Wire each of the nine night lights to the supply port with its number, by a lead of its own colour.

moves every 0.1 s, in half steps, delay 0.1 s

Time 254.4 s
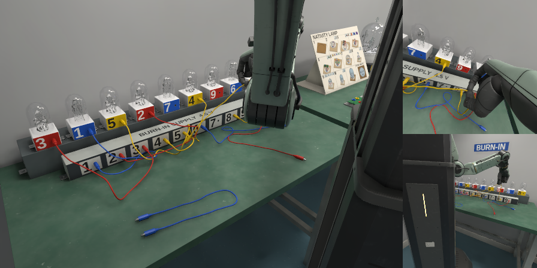C531 R541594486487599496467500594000t523546629i526562631m508554576r486552568e539564384

Re505530515
Re505528515
Re504524512
R500500500e502518511
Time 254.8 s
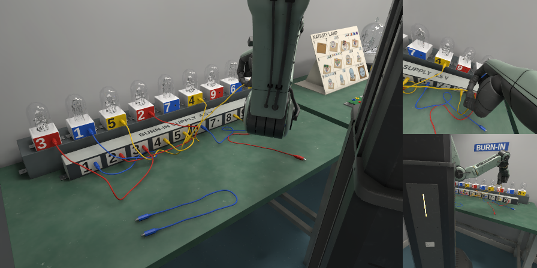C531 R541594486487599496467500594000t523546629i526562631m508554576r486552568e539572386

R500502500e502514508
Re501508506
hold
hold
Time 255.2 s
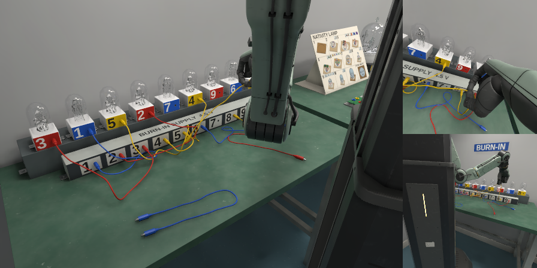C531 R541594486487599495467500594000t523546629i526562631m508554576r486552568e540575388

hold
R511504509500502500500
R522506517500506500500
R529508521500508500500
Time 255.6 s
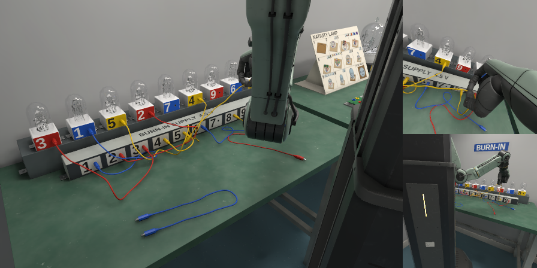C531 R543594487487599496468500595000t523546629i526562631m508554576r486552568e541574389

R531510522500508500500
R530508524500508500500
R528508523500508500500
R529508521500508500500
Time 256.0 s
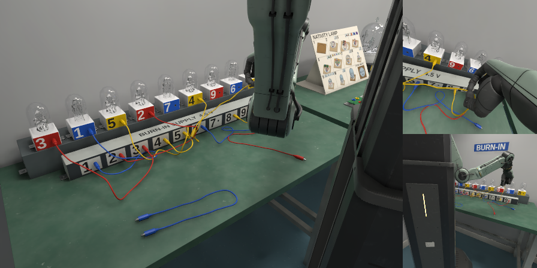C531 R549596492486599496473500596000t523546629i526562631m508554576r486552568e543573392

R529508521501510498500
R528508523501510498500
R528508523500508500500
R528508523500508500500
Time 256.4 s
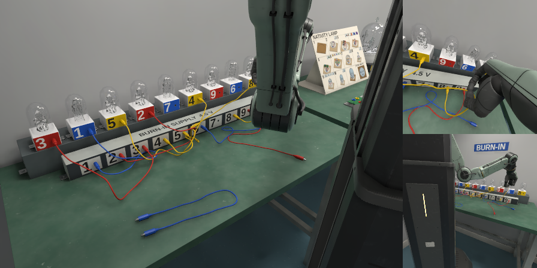C531 R555598497486599497480501598000t523546629i526562631m508554576r486552568e545571395

R529508521501508498500
R528508520501508498500
R524506518500506500500
R514504511500504500500
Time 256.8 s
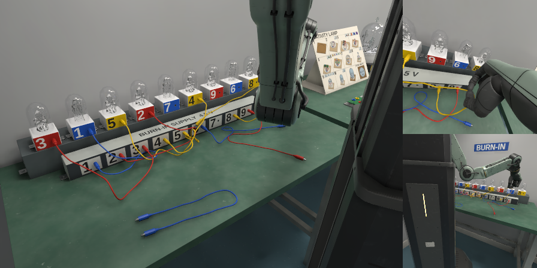C531 R561600502486599497486501599000t523546629i526562631m508554576r486552568e547569398

hold
hold
hold
hold
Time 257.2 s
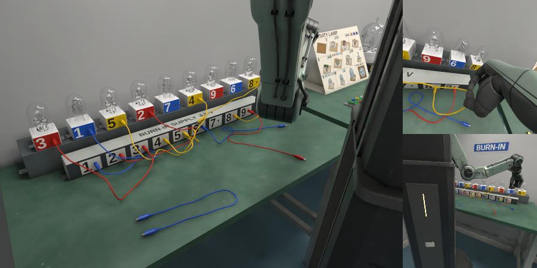C531 R563600503486599497488501599000t523546629i526562631m508554576r486552568e548568399

hold
hold
R497500501
R494500501 B498500500
R492500502 B496500500
